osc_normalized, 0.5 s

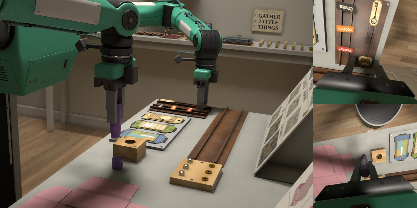R 469 -256 116, -1 0 -100, 1 100 0, 23. L 552 254 19, 0 0 -100, 0 100 0, 55. Base. Camera 814 -1004 393, -31 91 -29, 94 33 5

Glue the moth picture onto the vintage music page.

[0.000, 0.000, 0.000, 0.000, 0.000, 0.000, 0.78, -0.005, -0.007, 0.044, -0.013, 0.001, 0.001, 0.36, 0.000, 0.000, 0.000]
